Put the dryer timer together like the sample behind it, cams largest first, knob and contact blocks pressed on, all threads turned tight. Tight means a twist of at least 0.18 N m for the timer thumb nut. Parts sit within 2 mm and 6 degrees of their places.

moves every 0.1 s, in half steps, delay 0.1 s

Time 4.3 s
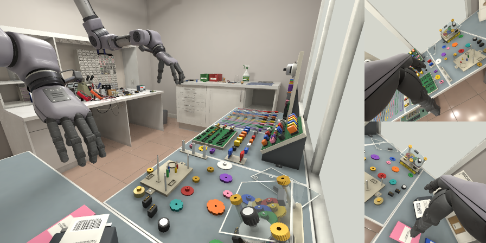C518 R442541331500600500584500446096t515488623i526605624m505606625r484606622l460602603e361438353 L480515452500600500416500554096t515512623i526395624m505394625r484394622l460398603e385461496

hold
Rm500498500
Rm500481499r501490501l500498501
Rm500456485r504458494l505476507
Rm500444462r505436467l511447495
Ri500499500m500457456r504447447l512439467
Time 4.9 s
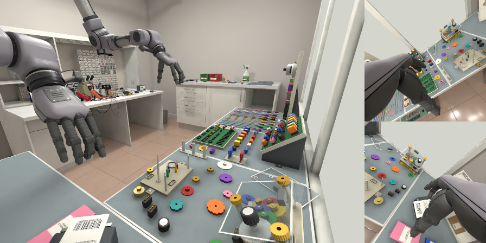C518 R442541331500600500584500446081t515488623i526605624m505563611r488564615l466577610e361438353 L480515452500600500416500554096t515512623i526395624m505394625r484394622l460398603e385461496

Rm500481467r501476456l508460453
Rm500495486r500496477l502488464
Ri500501500m500499493r500499493l499501484
Rm500500496r500500495l500501494
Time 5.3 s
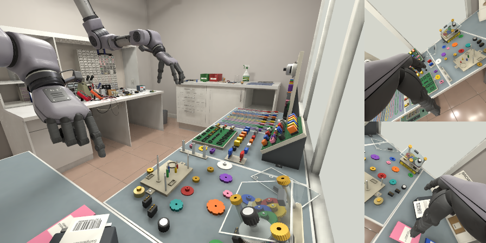C518 R442541331500600500584500446071t515488623i526605624m505543578r489539570l473538563e361438353 L480515452500600500416500554096t515512623i526395624m505394625r484394622l460398603e385461496

L486494504500500498500
L463484507498500496500
Rm500500499l500500499 L437474514495500493500
L420466519493500491500
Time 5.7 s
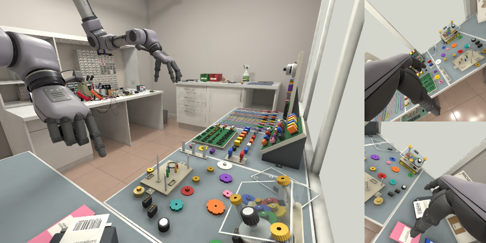C518 R442541331500600500584500446072t515488623i526605625m505544575r489540567l473538560e361438353 L473512453503600498416504554096t515512623i526395624m505394625r484394622l460398603e378461502

L408460520493500491500
L402458521493500489500
L404460519493500489500
L404460519493500491500
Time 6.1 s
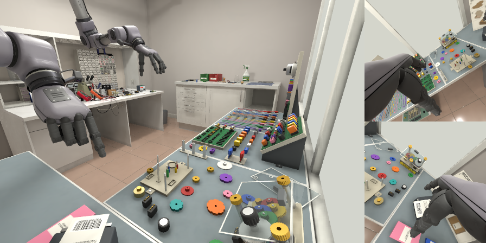C518 R442541331500600500584500446072t515488623i526605625m505544574r489540567l473538560e361438353 L453503457512599493416514553096t515512623i526395624m505394625r484394622l460398603e358456517

L402458521493500491500
L406460520493500491500
L421466516495502491500
L439474512495502493500
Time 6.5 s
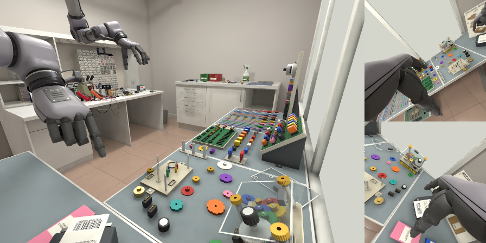C518 R442541331500600500584500446072t515488623i526605625m505544574r489540567l473538560e361438353 L434494461519598489418522553096t515512623i526395624m505394625r484394622l460398603e339445527

L463484509
hold
hold
hold
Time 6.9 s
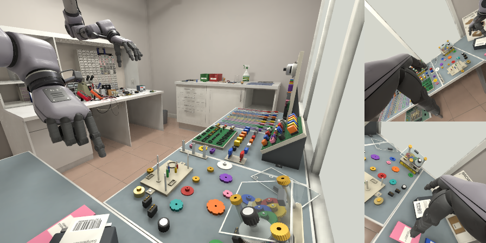C518 R442541331500600500584500446072t515488623i526605625m505544574r489540567l473538560e361438353 L429492462520597487418524552096t515512623i526395624m505394625r484394622l460398603e335441530

hold
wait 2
R500500498
R501500492498502496500
R502498484497504492500e494504499
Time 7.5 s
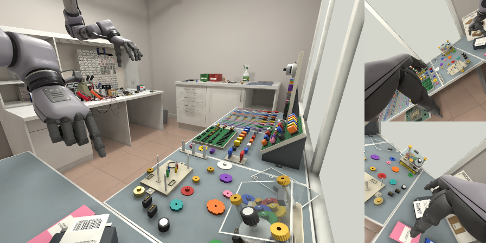C518 R442541331500600500584500446072t515488623i526605625m505544574r489540567l473538560e361438353 L429492462520597487418524553096t515512623i526395624m505394625r484394622l460398603e335441530

R503496475494506489500e494504497
R504494467494508485500e488510498
R504494465493510481500
R505492459491510479500
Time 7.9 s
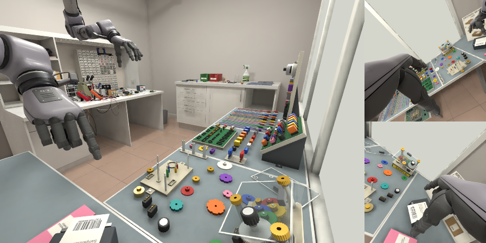C518 R443540324512599495580487441072t515488623i526605625m505544574r489540567l473538560e357441352 L429492462520597487418524553096t515512623i526395624m505394625r484394622l460398603e335441530

R504486455491508475500e478518499
R502482453492506471500e477514495
R500476454494504469500e469520498 L500500498
R494476454494502467500e464528501
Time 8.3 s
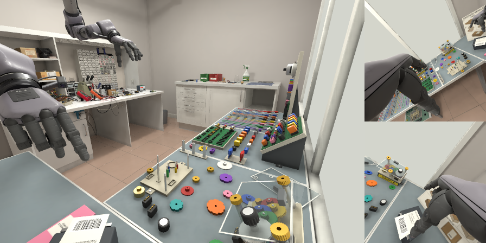C518 R444536314531594488572468439072t515488623i526605625m505544574r489540567l473538560e352445352 L429492462520597487418524553096t515512623i526395624m505394625r484394622l460398603e335441529

R492470453495500464500e460528499
R488466457500494466500e455528498
R479464460500490468500e449528497
R471464465502486471500e445528495
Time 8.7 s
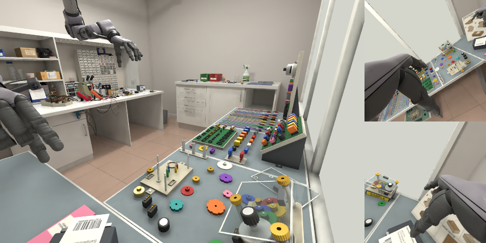C518 R443528304555583488564450442072t515488623i526605625m505544574r489540567l473538560e343450351 L429492462520597487418524553096t515512623i526395624m505394625r484394622l460398603e335441529

R462466469505482475500e443526493
R452468474510478483500e441524494
R445472481513476490500
R440476486514476498500
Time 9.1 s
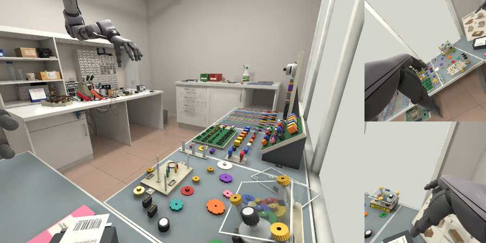C518 R433521299566575503566444449072t515488623i526605625m505544574r489540567l473538560e330456349 L429492462520597487418524553096t515512623i526395624m505394625r484394622l460398603e335441529

R432480489515478506500
R424484490518480516500
R416490489519484524500
R415490485518492528500
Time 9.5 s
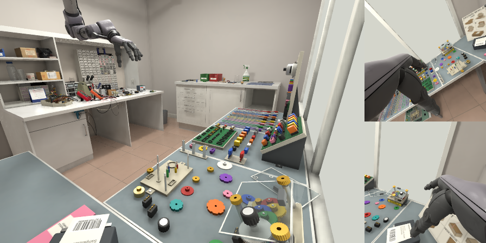C518 R416518297556580522578458454072t515488623i526605625m505544574r489540567l473538560e316459348 L429492462520597487418524553096t515512623i526395624m505394625r484394622l460398603e335441529

R411490483517498534500
R411488479515504538500
R412482475513512539500
R414478471509520537500
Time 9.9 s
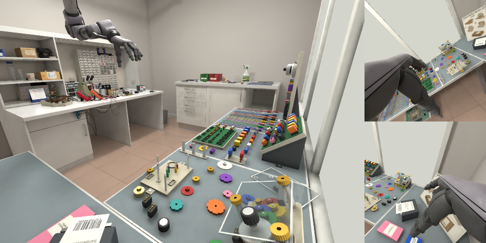C518 R396515293533589530584486448072t515488623i526605625m505544574r489540567l473538560e303459347 L429492462520597487418524553096t515512623i526395624m505394625r484394622l460398603e335441529

R415472469505526538500
R417466468500530534500
R425462469496534531500
R429458469493536527500
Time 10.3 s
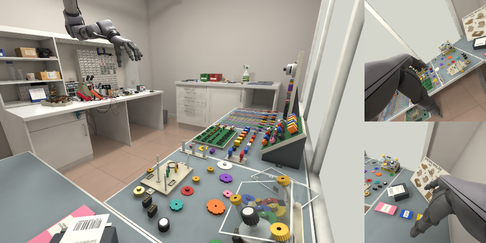C518 R379510287518595527575505434072t515488623i526605625m505544574r489540567l473538560e294458346 L429492462520597487418524553096t515512623i526395624m505394625r484394622l460398603e335441529

R440454470491536521500
R446454473490536515500
R453454478489534511500
R459456481487530510500
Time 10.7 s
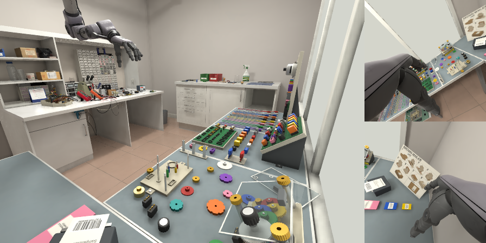C518 R365498280509598515550509414072t515488623i526605625m505544574r489540567l473538560e284456345 L429492462520597487418524553096t515512623i526395624m505394625r484394622l460398603e335441529

R466458484487526506500
R474466489490522503500
R479470491492518501500
R485478492492514501500
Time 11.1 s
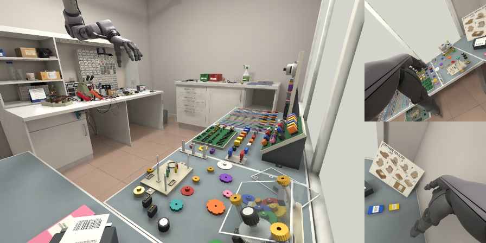C518 R358490277509599505534502406072t515488623i526605625m505544574r489540567l473538560e279454344 L429492462520597487418524553096t515512623i526395624m505394625r484394622l460398603e335441529

R489486495494510501500
R496494499
hold
R500500500
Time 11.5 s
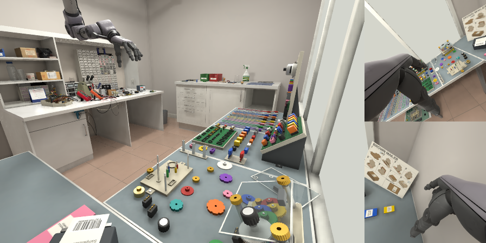C518 R357488276509600502530500404072t515488623i526605625m505544574r489540567l473538560e278454344 L429492462520597487418524553096t515512623i526395624m505394625r484394622l460398603e335441529

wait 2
R500502500 L500502500
R500508500e502508500 L500508500e498508500
R500518500e502518500 L500518500e498518500
R500528500e500530498 L500528500e500528500
R500536500e500538500 L500536500e500538500
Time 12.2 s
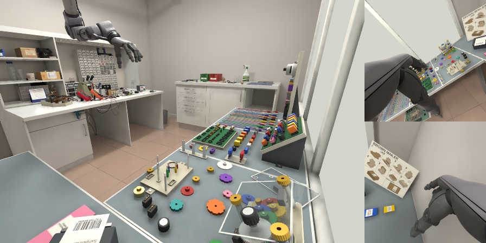C518 R357491276508600502530500405072t515488623i526605625m505544574r489540567l473538560e278458344 L429495462520597487418524553096t515512623i526395624m505394625r484394622l460398603e335445529

R500546500e502542502 L500544500e498542498
R500550500e502544504 L500550500e495544495
R500548500e502544504 L500548500e497544494
R500542500e500542500 L500542500e498542498
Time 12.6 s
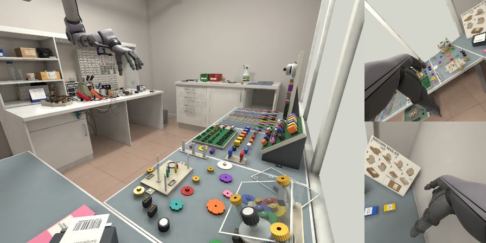C518 R357500276508600503530500405072t515488623i526605625m505544574r489540567l473538560e279465345 L429504462520597487418524553096t515512623i526395624m505394625r484394622l460398603e334452528

R500540500e500540500 L500540500e500540502
R500540500e500542500 L500540500e500540500
R500542500e500542502 L500542500e500542500
R500540500e500542500 L500540500e500540500
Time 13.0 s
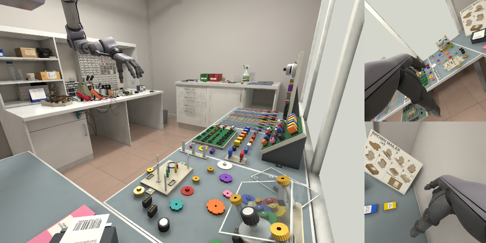C518 R357510276508600502530500405072t515488623i526605625m505544574r489540567l473538560e279476345 L429514462520597487418524553096t515512623i526395624m505394625r484394622l460398603e334464528

R500540500e500542500 L500542500e500540500
R500538500e500540500 L500540500e500540500
R500538500e500540500 L500536500e500538502
R500540500e500540500 L500538500e500540500
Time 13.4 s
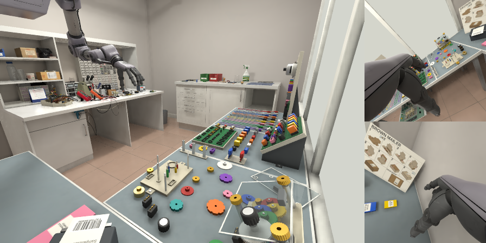C518 R357519276508600502530500405072t515488623i526605625m505544574r489540567l473538560e279485345 L429523462520597487418524553096t515512623i526395624m505394625r484394622l460398603e334472528

R500538500e500540500 L500538500e500540500
R500538500e500540500 L500540500e500540500
R500542500e500542500 L500542500e500542500
R500540500e500542500 L500540500e500540502
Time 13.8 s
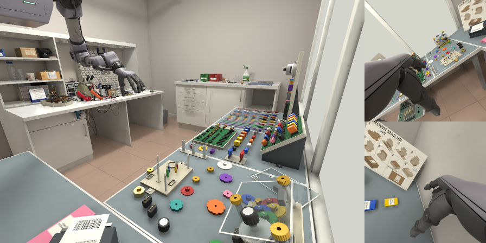C518 R357528276508600502530500405072t515488623i526605625m505544574r489540567l473538560e279494345 L429532462520597487418524553096t515512623i526395624m505394625r484394622l460398603e334481528

R500540500e500542500 L500540500e500540500
R500542500e500542500 L500542500e500540500
R500542500e500542500 L500542500e500542500
R500542500e500542500 L500540500e500542500
